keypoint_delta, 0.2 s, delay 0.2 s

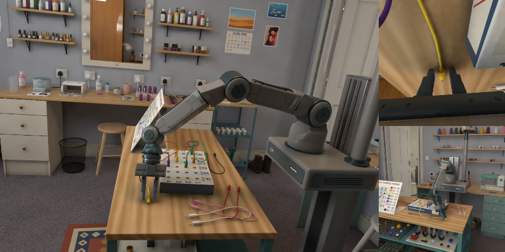R -93 575 960, 4 90 -44, 100 0 8, 28. Base. Camera 1393, 3 29 96, 100 -9 0

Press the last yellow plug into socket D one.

R500504500527501503472501498 B500500500
